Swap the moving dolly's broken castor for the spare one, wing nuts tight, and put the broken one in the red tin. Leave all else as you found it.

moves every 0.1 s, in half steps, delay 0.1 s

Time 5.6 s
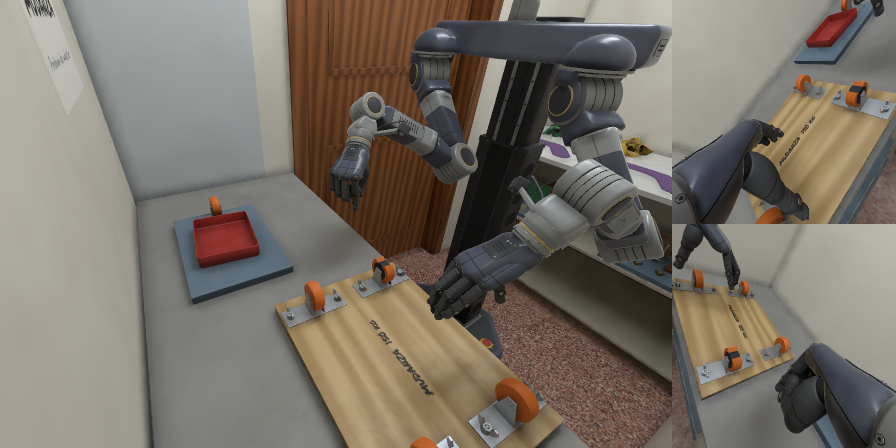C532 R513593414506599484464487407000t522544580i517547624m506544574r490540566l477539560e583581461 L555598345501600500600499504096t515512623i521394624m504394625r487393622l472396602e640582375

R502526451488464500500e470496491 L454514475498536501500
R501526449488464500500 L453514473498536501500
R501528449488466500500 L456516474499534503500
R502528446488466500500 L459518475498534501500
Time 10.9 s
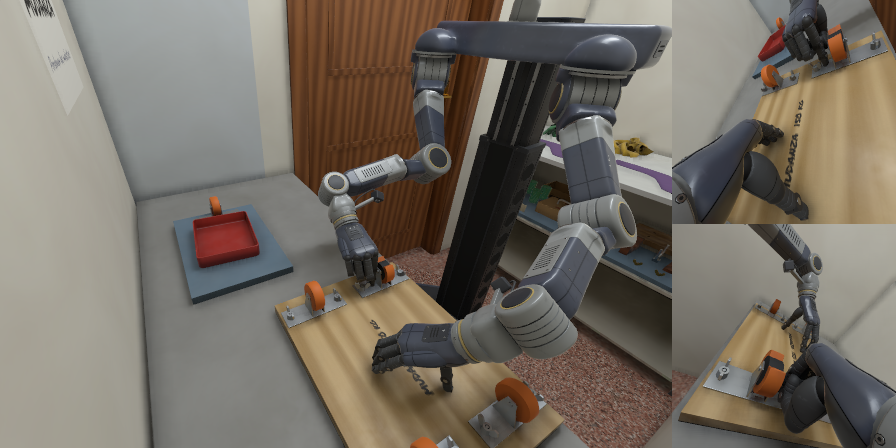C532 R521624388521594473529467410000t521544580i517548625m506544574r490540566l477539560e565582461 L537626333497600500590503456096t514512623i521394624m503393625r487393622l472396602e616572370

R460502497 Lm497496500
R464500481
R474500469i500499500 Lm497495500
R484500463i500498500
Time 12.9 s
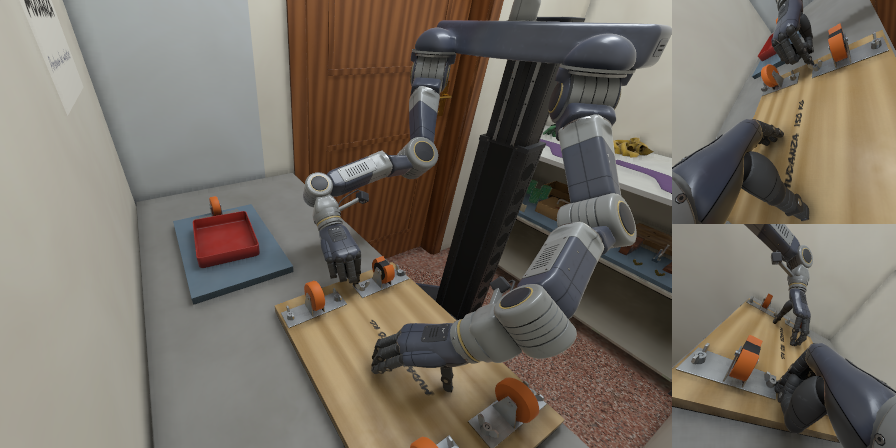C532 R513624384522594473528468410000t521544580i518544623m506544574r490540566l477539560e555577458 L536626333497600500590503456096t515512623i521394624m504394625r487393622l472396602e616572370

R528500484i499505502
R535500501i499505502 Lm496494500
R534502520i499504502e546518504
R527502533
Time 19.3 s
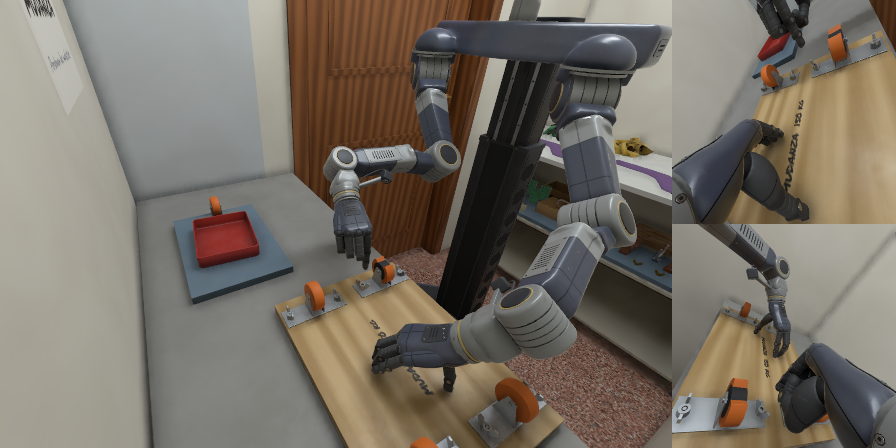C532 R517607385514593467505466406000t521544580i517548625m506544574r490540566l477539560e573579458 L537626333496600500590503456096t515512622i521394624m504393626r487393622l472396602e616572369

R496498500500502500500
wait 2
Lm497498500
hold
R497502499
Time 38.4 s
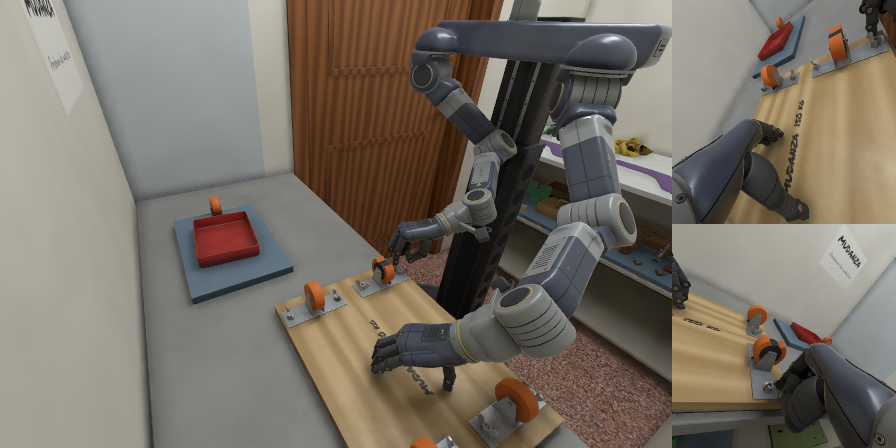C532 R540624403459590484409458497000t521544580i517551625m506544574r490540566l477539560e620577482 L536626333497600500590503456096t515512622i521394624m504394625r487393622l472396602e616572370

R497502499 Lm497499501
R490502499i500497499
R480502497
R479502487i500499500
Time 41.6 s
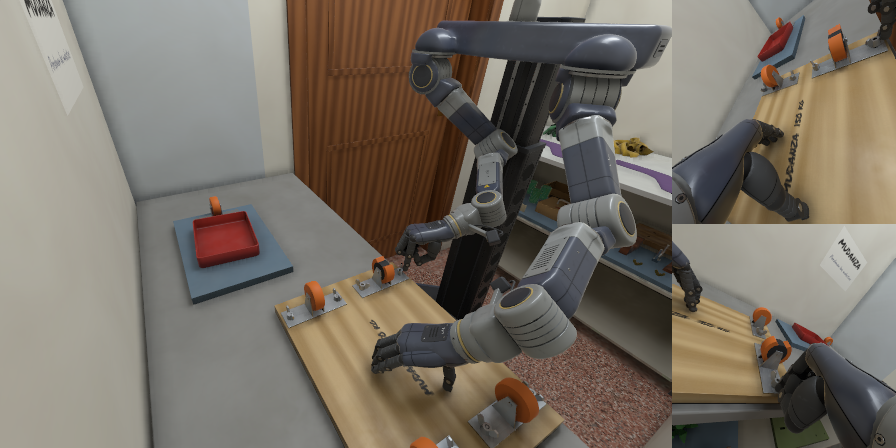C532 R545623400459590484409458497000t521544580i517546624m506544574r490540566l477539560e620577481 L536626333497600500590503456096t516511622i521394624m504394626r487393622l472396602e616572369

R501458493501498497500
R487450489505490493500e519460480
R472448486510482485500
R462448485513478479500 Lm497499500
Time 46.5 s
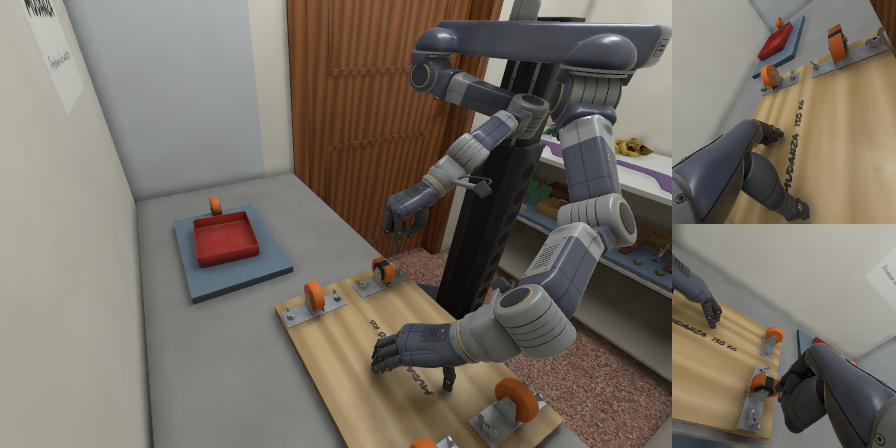C532 R536602395484598491407482468000t521544580i517546624m506544574r490540566l477539560e623548464 L536626333497600500590503456096t516511622i521394624m504394625r487393622l472396602e616572369

Lm497498501
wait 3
Rt499501505i499508502
Rt498496523i497525505
Rt496476541i497539504l501500500
Rt495453538i499547500 Lm497498502
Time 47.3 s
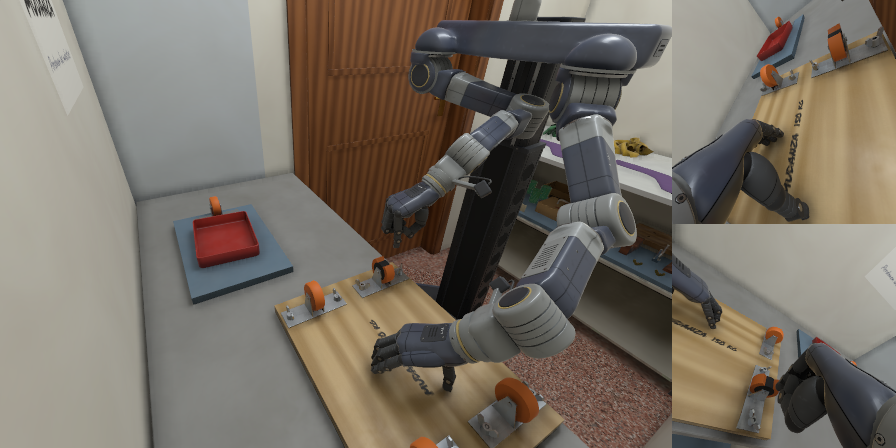C532 R536602395484598491407482468000t520544594i516559627m506544574r490540566l477539560e623548464 L536626333497600500590502456096t516511622i521394624m504394625r487393622l472396602e616572369

Rt496450521i500539495
Rl501500500
Rt499484498
Rt499493498
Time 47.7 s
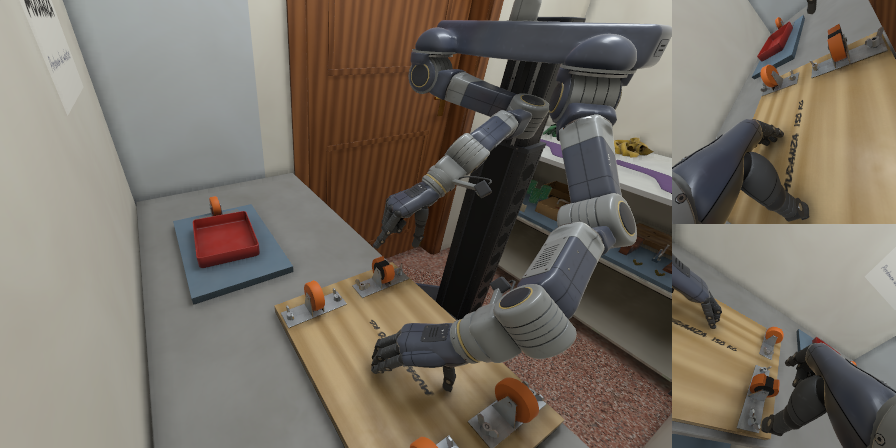C532 R536602395484598491407482468065t515493624i515602625m506544574r490540566l478539560e623548464 L536626333497600500590503456096t516511622i521394624m504394626r487393622l472396602e616572369

Rt500496499
Re498522505
R497502502e493550513
Re486566517
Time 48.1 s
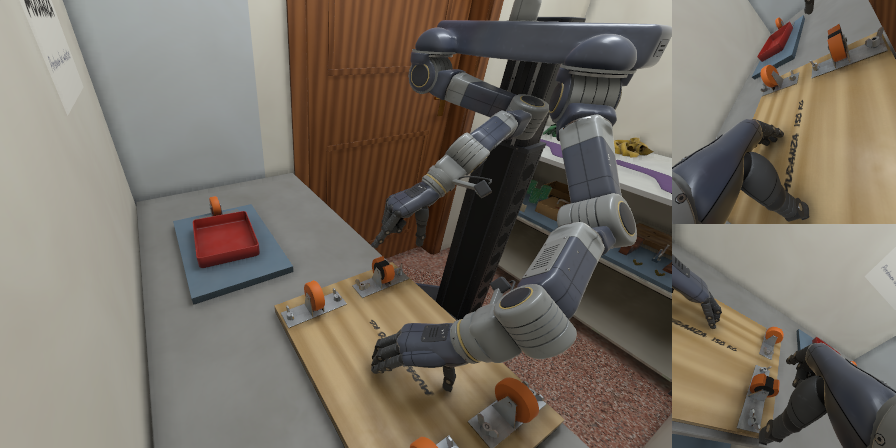C532 R536602395484598491407482469071t515487623i515603625m506544574r490540566l479539560e622553465 L536626333497600500590503456096t516511622i521394624m504394626r487393622l472396602e616572369

Re481566515 Lm498498501
Re476564515
Re469562515 Lm498498500
Re465560515
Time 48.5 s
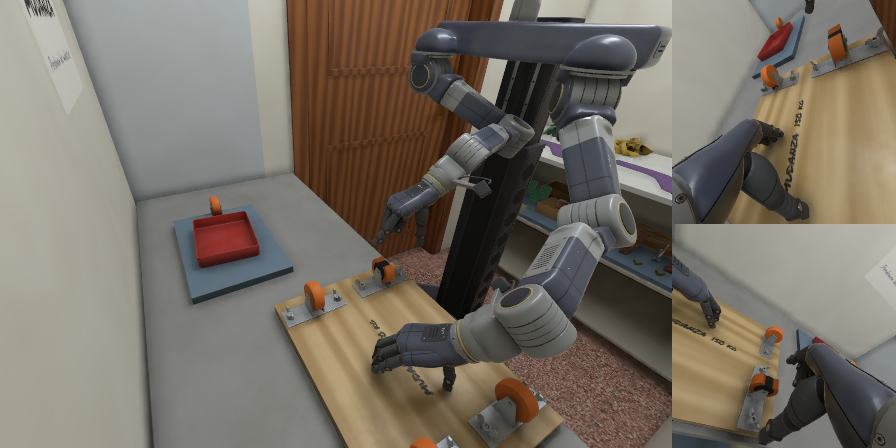C532 R536602395484598491407482469071t515487623i515603625m506544574r490540566l479539560e619564468 L536626333497600500590503456096t516511622i521394624m504393626r487393622l472396602e616572369

R497502499e462558514
Re458554512 Lm497498501
Rt500505501i500498500e456550511
R494502497502496499500t500515502i500490501e464532506
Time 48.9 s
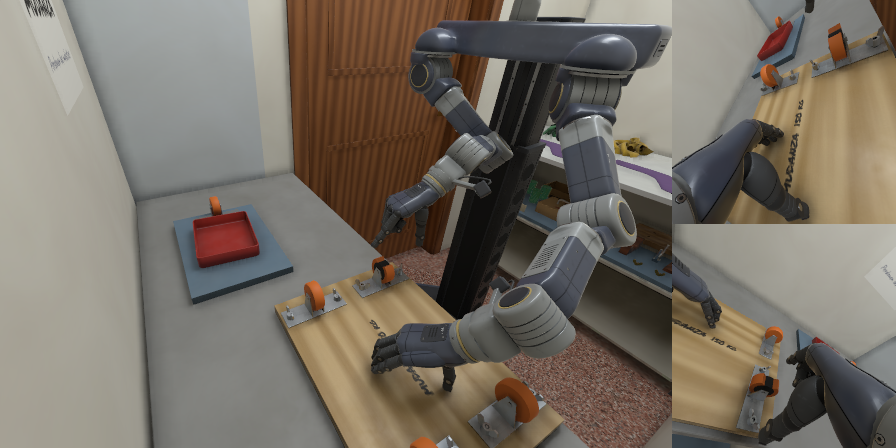C532 R536602395484598491407482468071t515487623i515603625m506544574r490540566l479539560e611577471 L536626333497600500590502456096t516511622i521394624m504393625r487393622l472396602e616572369

R486502496502490499500t500516501i500488500
R482502492503484496500t500513500
R476502490503478496500t500511499i500491499
R474502487503476498500t500513500i500487500
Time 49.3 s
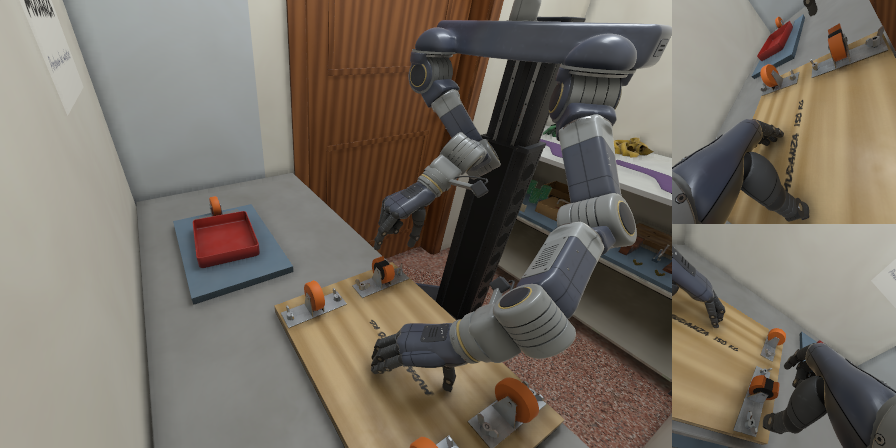C532 R534602394486599492409483462049t516504624i515590625m506544574r490540566l479539560e605581472 L536626333497600500590503456096t516511622i521394624m504393625r487393622l472396602e616572369

R472502486505476497500t500515500i500486500
R472502486504474495500t500512500i500488500
R472504486503474496500t500509500
R473502488503474496500t500504499i501493499m500500499r500500499l500500499
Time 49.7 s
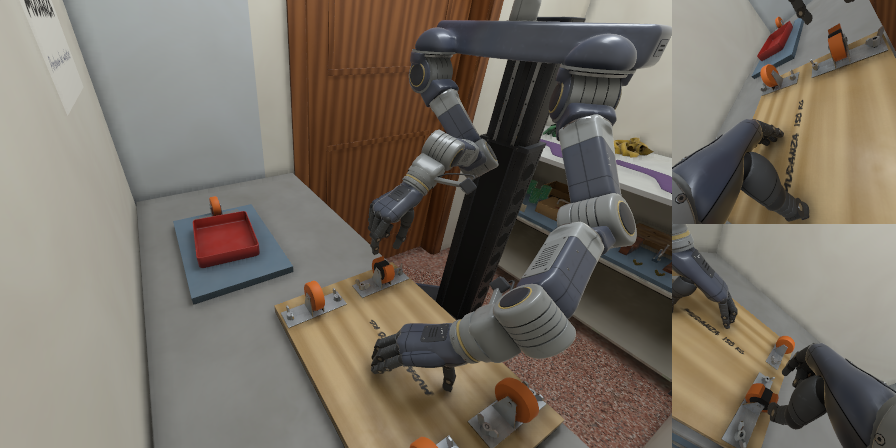C532 R528603391490599493419488442024t515520624i515575625m506544574r490540566l479539560e600580467 L536626333497600500590503456096t516511622i521394624m504393625r487393622l472396602e616572369

R474502487505474497500t500497500i500500501m501500500r499500500
R473502485505474497500t499500500i500498500r499500500
R472504486504474495500t501517496i501483496m500500499r500500498l500500499
R474508490504474495500t500503501i500497500m500500501r501500500l500500501
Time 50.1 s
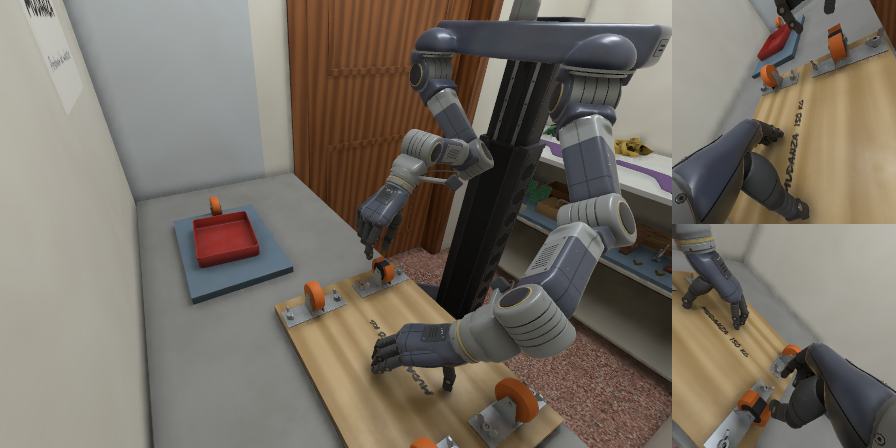C532 R523603388494600495432492427022t515521624i515572625m507544574r489540566l478539559e594578461 L536626333497600500590503456096t516511622i521394624m504393625r487393622l472396602e616572369

R475512489503474496500t501511498i501489498m500500499r501500499l501500499e473488481
R476520490503474496500t499493502i499508502m500500501r500500501l501500501
R476530495503474498500
R478538498505476497500l500500501
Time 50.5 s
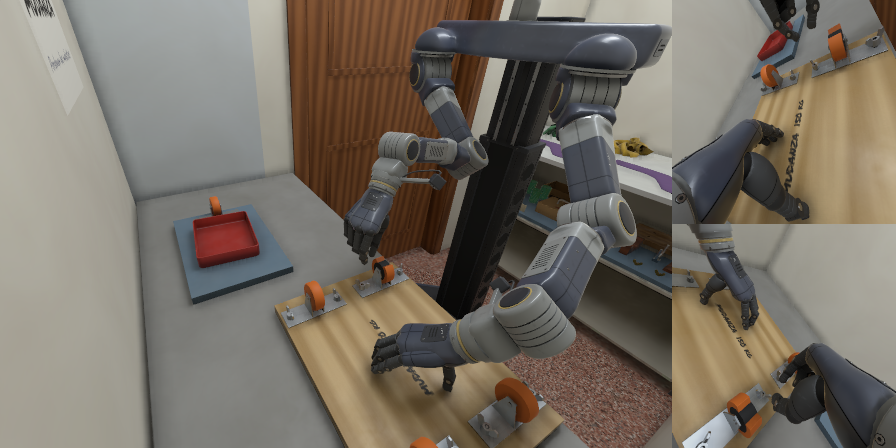C532 R518606386497600497448496415010t515529623i516565625m507544574r490540565l479539559e587576458 L536626333497600500590503456096t516511622i521394624m504393625r487393622l472396602e616572369

R482544501504478495500 Lm497498502
R487538501503482496500
R489530501502486499500
R494518501500492500500
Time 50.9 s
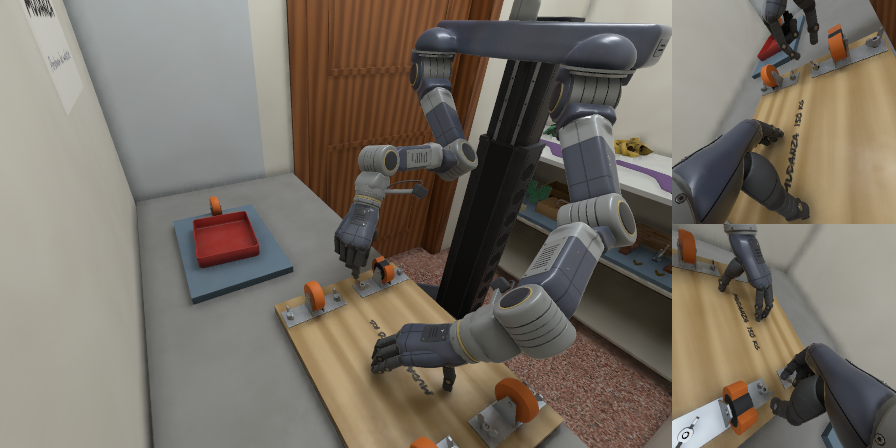C532 R515614386500600500461500408017t515524624i515570625m506544574r490540566l479539560e582577458 L536626333497600500590503456096t516511622i521394624m504394626r487393622l472396602e616572369

R496508500 Lm497498501
hold
hold
Lm497498500
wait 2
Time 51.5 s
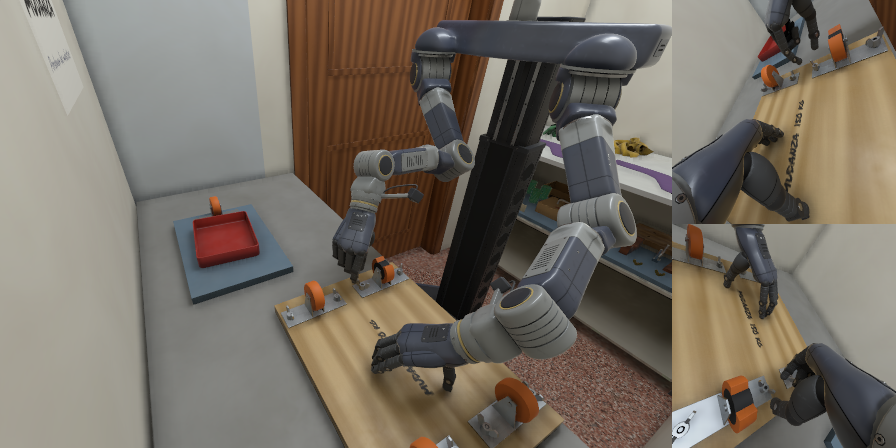C532 R515616386499600500464500407017t515524624i515570625m506544574r490540566l479539560e580578458 L536626333497600500590503456096t516511622i521394624m504394626r487393622l472396602e616572369

hold
hold
hold
Lm496498501
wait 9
R509520495t501503500i500498500
R517538493t501506500i500495500
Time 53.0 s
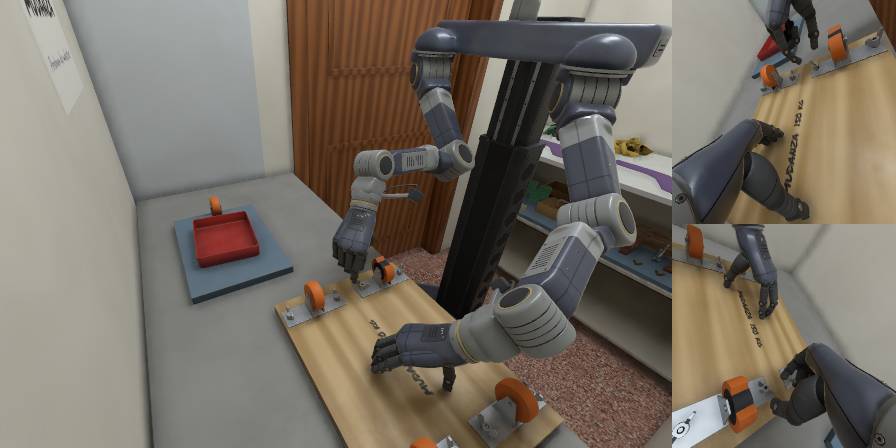C532 R515616385499600500464499407017t515524624i515570625m506544574r490540566l479539560e581579458 L536626333497600500590503456096t516511622i521394624m504394625r487393622l472396602e616572369

R513538495
R503526498t500505500i500495500
R500514500t499504500i500495500
R498506501t499504500i500495500
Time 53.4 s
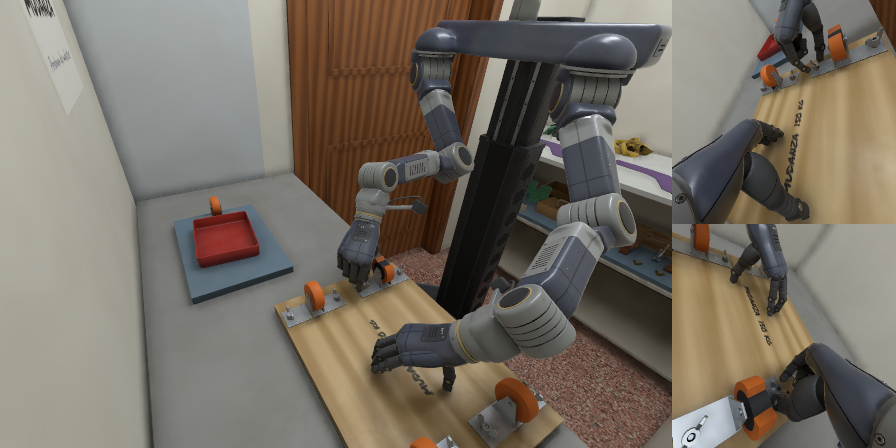C532 R517623384499600500464500407008t515531624i515564625m506544574r490540566l479539560e581581460 L536626333497600500590503456096t516511622i521394624m504394625r487393622l472396602e616572369

Rt500504500i501495500
Rt500504500i500495500
Rt500504500i500495500
Rt500503499i500496499
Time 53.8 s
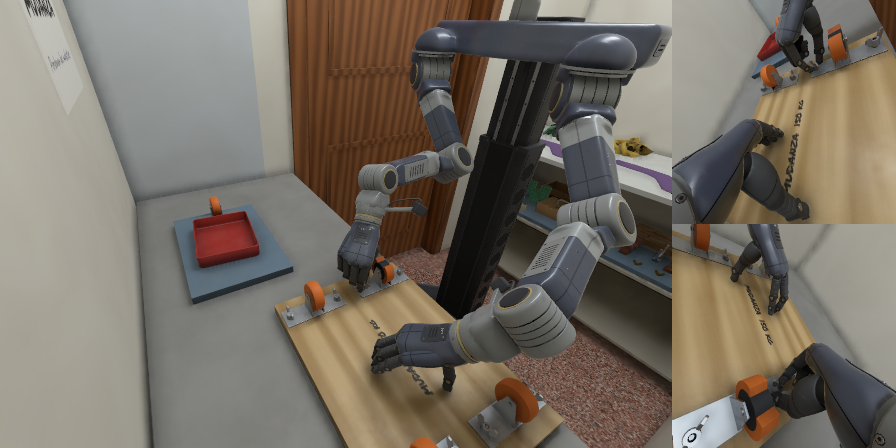C532 R517624384499600500464500407002t515534625i516560626m506544574r490540566l479539560e581581460 L536626333497600500590503456096t516511622i521394624m504394625r487393622l472396602e616572369

Rt501508497i501492497m500500498r500501498l500500498 Lm497498502
Rt502514495i503487495m500500497r500500497l501500497
R498502501502498499500
R497500499502490499500t501515495i502486495m500500497r500500497l501501497e496494493 Lm497498501
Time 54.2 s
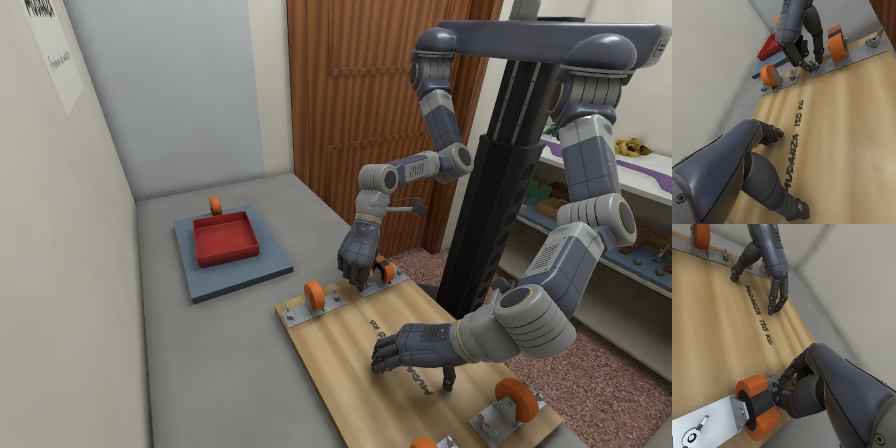C532 R517624384499600500464500407001t515535624i516558625m506544573r490540564l479539558e581581460 L536626333497600500590503456096t516511622i521394624m504394626r487393622l472396602e616572369

R497500499499482498500m500500497r500500497
R497498499499478498500t502514496m500500497l500500498
R500496500500478500500m500500497r500500497l500500498
R498494501500482500500
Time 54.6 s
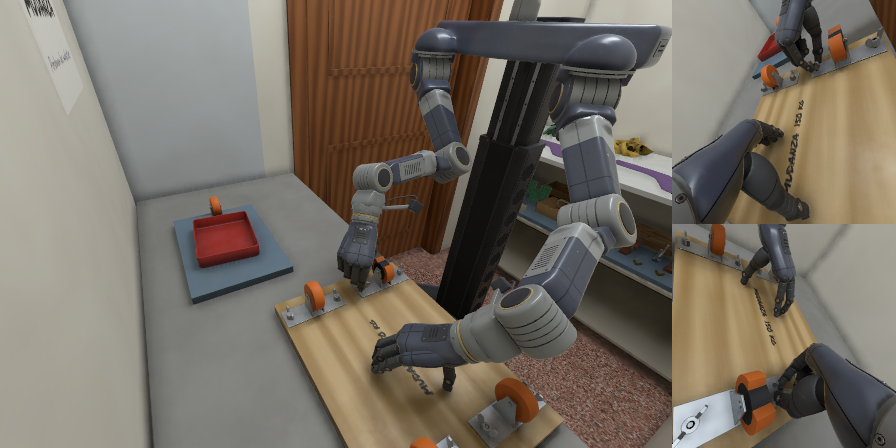C532 R517623384500600500475500403000t514535624i516558625m507544569r490540561l479540555e579580459 L536626333497600500590503456096t516511622i521394624m504394626r487393622l472396602e616572369

R499490498500488500500t503514495m500500497r500501497l500501498 Lm497498500
R501482490500498500500
R505478481500508500500m500500497r500501498l500501498
R514484460500520500500
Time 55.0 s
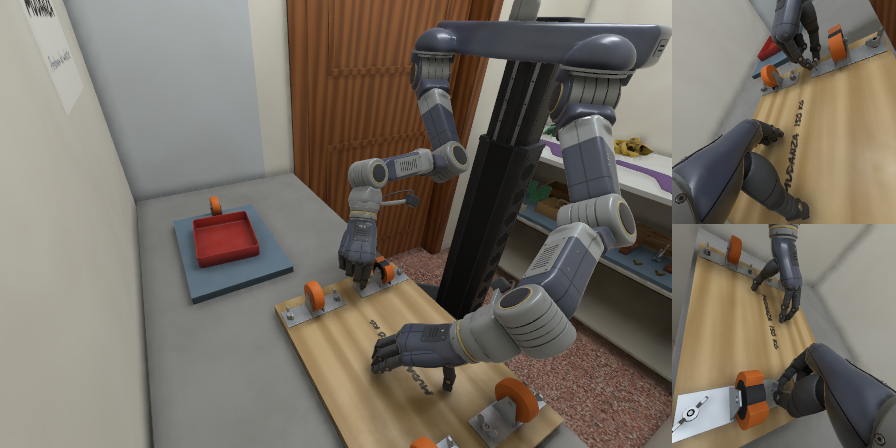C532 R518621384500600500483500401000t515536624i516558625m507544566r490541558l478541553e577579458 L536626333497600500590503456096t516511622i521394624m504394625r487393622l472396602e616572369

R524492441499532498500
R529500441500536500500m500501498r499501499l500501499e521474484
R525506450500538500500
R523510460500538500500
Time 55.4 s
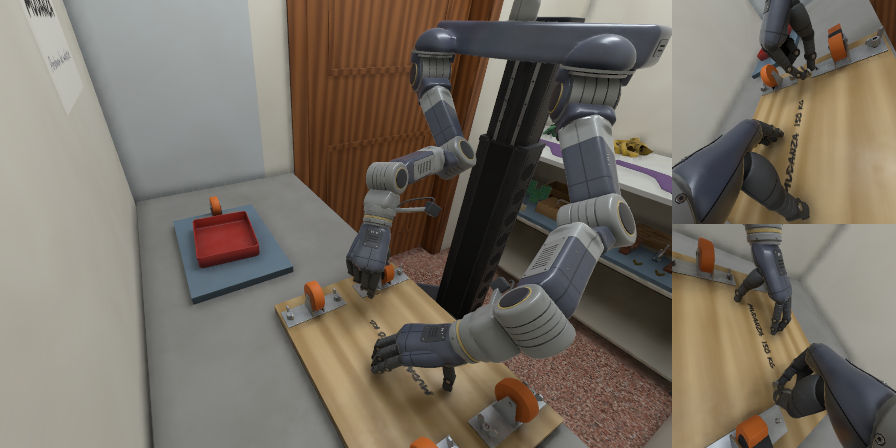C532 R523619371500600500460500408001t515536624i516558625m507545563r490542556l478542551e581573454 L536626333497600500590502456096t516511622i521394624m504393625r487393622l472396602e616572369

R523514467498538501500
R519516473498532501500
R514522481500524500500
R508524489500516500500
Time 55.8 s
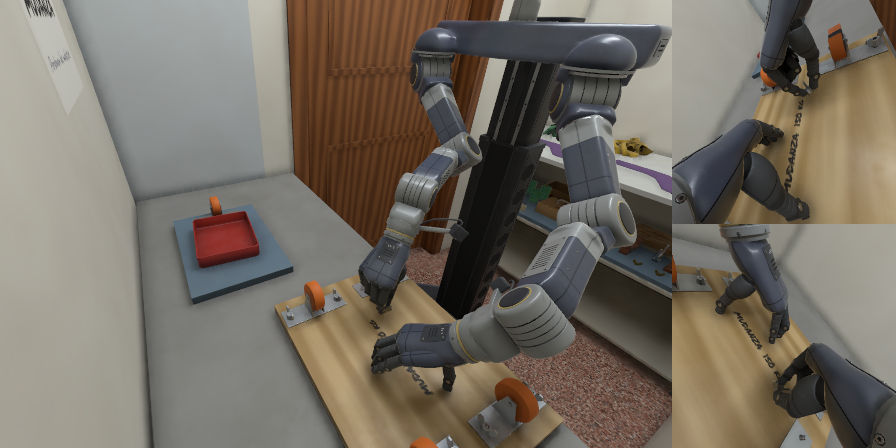C532 R528622364500600500438500421001t515536624i516558625m507545563r490542556l478542551e582571453 L536626333497600500590502456096t516511622i521394624m504393625r487393622l472396602e616572369

R503522496 Lm497498502
R498514501
hold
hold
